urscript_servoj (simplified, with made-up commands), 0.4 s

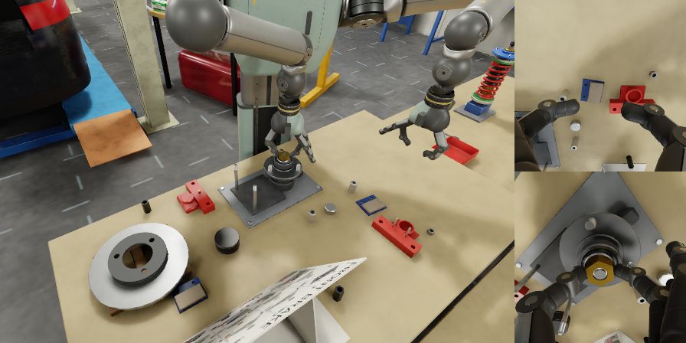R joints 102 2 -110 134 -68 -4 140, 269 -5 135, 0 0 -100, 20 98 0, 28, tips 0 -24 145, 23 79 145, 0 22 146, -23 85 142. L joints 126 70 -129 134 -79 4 -6, 374 342 194, 0 2 -100, 92 40 1, 42, tips 0 31 129, 23 -103 129, 0 -29 131, -23 -103 129. Torso joints 797. Base. Camera 968 -192 707, -73 11 -67, 14 99 1
right: servoj([1.7807, 0.0381, -1.9133, 2.3330, -1.1899, -0.0726, 2.4490])
right: rq_move(198)
right: set_thumb([0.000, -0.024, 0.145])
right: set_index([0.023, 0.079, 0.145])
right: set_middle([0.000, 0.022, 0.146])
right: set_ring([-0.023, 0.085, 0.142])
left: servoj([2.1979, 1.2170, -2.2535, 2.3353, -1.3798, 0.0756, -0.1022])
left: rq_move(170)
left: set_thumb([0.000, 0.031, 0.129])
left: set_index([0.023, -0.103, 0.129])
left: set_middle([0.000, -0.029, 0.131])
left: set_ring([-0.023, -0.103, 0.129])
set_torso([0.797])
set_base([0.000, 0.000, 0.0000])

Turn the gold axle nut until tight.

right: servoj([1.7821, 0.0371, -1.9138, 2.3324, -1.1886, -0.0713, 2.4212])
right: rq_move(170)
right: set_thumb([0.000, -0.031, 0.145])
right: set_index([0.023, 0.094, 0.136])
right: set_middle([0.000, 0.028, 0.146])
right: set_ring([-0.023, 0.094, 0.136])
left: set_middle([0.000, -0.029, 0.130])
left: set_ring([-0.023, -0.102, 0.129])
set_base([0.000, 0.000, 0.0002])
